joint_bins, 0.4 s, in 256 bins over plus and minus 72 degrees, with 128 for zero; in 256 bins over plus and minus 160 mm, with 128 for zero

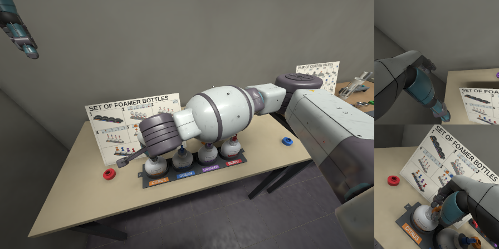R joints 110 34 -93 137 44 -87 87, 523 46 141, 0 1 -100, 95 30 0, 11, tips 21 42 153, 34 73 155, 9 73 155. L joints -4 131 52 107 91 -83 79, 700 300 502, -2 0 -100, -85 -52 1, 119, tips 21 14 152, 30 -130 154, 6 -130 154. Torso joints 442. Base. Head -14 44. Camera 214 -20 582, 70 -18 -69, -25 -97 0

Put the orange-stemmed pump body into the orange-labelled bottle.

130 128 131 128 132 127 127 56 128 121 128 128 136 128 128 135 128 128 128 128 128 128 128 128 255 128 128 128 128 128 128 128 128 128 128 128 128 128 128 128
